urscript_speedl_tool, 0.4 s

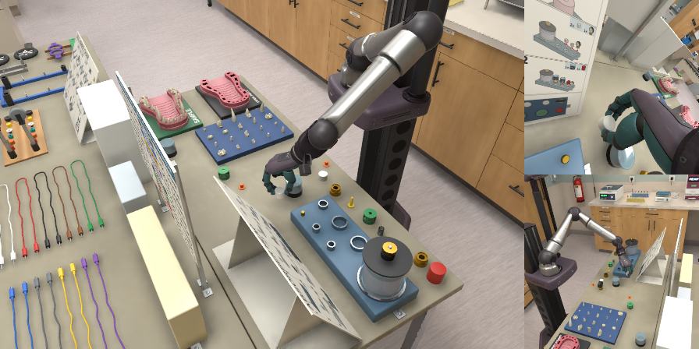R 11 830 839, 0 100 0, -97 -1 24, 22, tips 15 25 124, 23 63 125, 6 61 125, -10 43 56, -22 42 51. Base. Camera 923, -3 67 74, 100 5 0

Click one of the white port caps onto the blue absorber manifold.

speedl(in_tool([0.166, -0.177, -0.013, 0.00, -0.01, -0.58]), a=5)
rq_move(235)
set_thumb([0.000, 0.000, 0.000])
set_index([0.000, 0.000, 0.000])
set_middle([0.000, 0.000, 0.000])
set_ring([0.000, 0.000, 0.000])
set_little([0.000, 0.000, 0.000])
set_base([0.000, 0.000, 0.000])
